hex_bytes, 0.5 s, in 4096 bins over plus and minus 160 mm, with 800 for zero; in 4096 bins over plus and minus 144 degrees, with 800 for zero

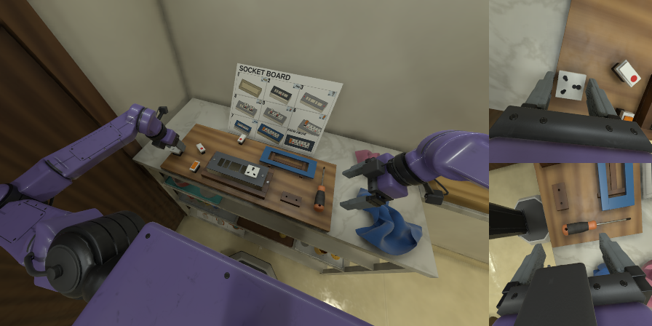R 290 417 204, -35 93 14, 38 0 93, 94. L -291 530 460, 10 94 31, 95 0 -31, 56. Base. Head 22 55. Camera 589, 0 82 57, 100 0 0

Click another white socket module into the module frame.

800800800800800800000800803806800800800A9A800800800800800
